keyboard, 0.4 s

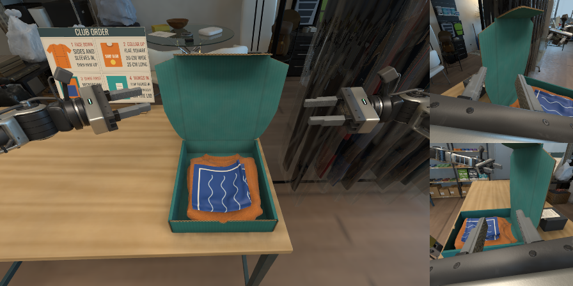R 241 258 403, -98 13 12, 9 -22 97, 50. L -185 237 427, 83 6 56, 52 26 -81, 50. Base. Head 0 42. Camera 1306, 0 67 74, 100 0 0

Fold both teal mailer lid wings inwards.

R> a9 r9 w30 k4 e10 j7 L> f3 w17 k4 e5 l5
